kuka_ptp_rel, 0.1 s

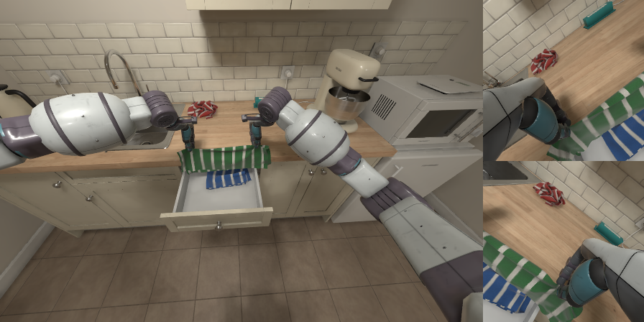R joints 73 33 -45 104 38 -91 40, 771 -124 981, -8 -1 -100, 99 10 -8, 0, tips 22 47 153, 30 65 154, 6 63 153. L joints 107 49 -92 105 56 -66 60, 773 174 984, -6 0 -100, -100 6 6, 0, tips 20 -46 154, 29 -62 155, 5 -60 154. Torso joints 482. Base. Head -5 45. Camera 195 -7 1448, 70 -6 -71, -9 -100 0

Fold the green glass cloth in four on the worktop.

R: PTP_REL {A1 0.57, A2 -0.63, A3 -0.21, A4 -1.73, A5 0.25, A6 0.14, A7 -0.89}
L: PTP_REL {A1 -0.14, A2 -0.61, A3 0.14, A4 -1.41, A5 0.69, A6 0.14, A7 -0.72}
L: GRIP(0.3)
